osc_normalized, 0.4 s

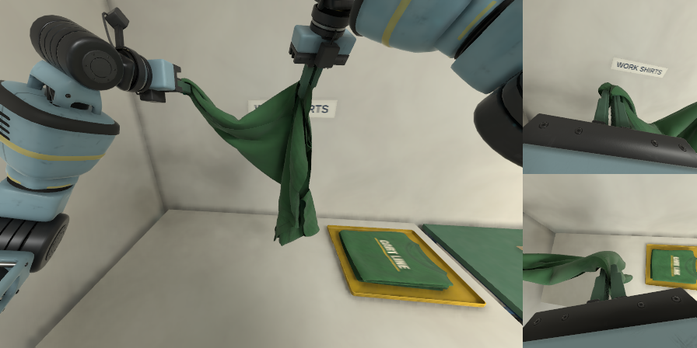R 581 -77 686, 54 14 -83, 25 -97 0, 6. L 584 227 694, 96 -21 -16, -21 -98 0, 6. Base. Head 3 24. Camera 106 5 675, 91 5 -41, 5 -100 0

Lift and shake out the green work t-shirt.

[-0.005, 0.002, -0.029, -0.010, 0.028, 0.005, 0.87, 0.001, 0.000, -0.033, 0.001, 0.010, 0.006, 0.87, 0.000, 0.000, 0.000, 0.000, 0.000]
